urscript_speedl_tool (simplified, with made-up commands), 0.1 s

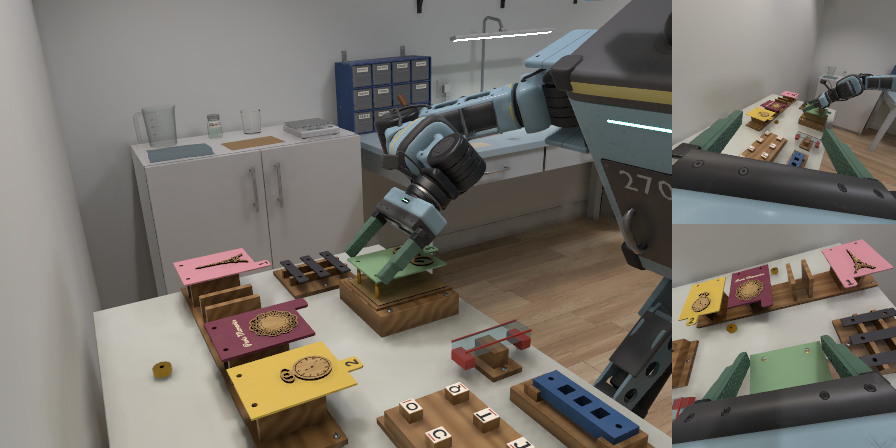R 32 360 796, -70 63 -33, -43 0 90, 99. L 322 166 394, -79 13 59, 61 17 77, 110. Base. Camera 451, -2 35 94, 100 6 0

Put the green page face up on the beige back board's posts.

right: speedl(in_tool([-0.013, 0.002, 0.019, 0.00, 0.00, 0.00]), a=5)
right: rq_move(49)
left: speedl(in_tool([0.000, 0.000, 0.000, 0.00, 0.00, 0.00]), a=5)
left: rq_move(0)
set_base([0.000, 0.000, 0.00])
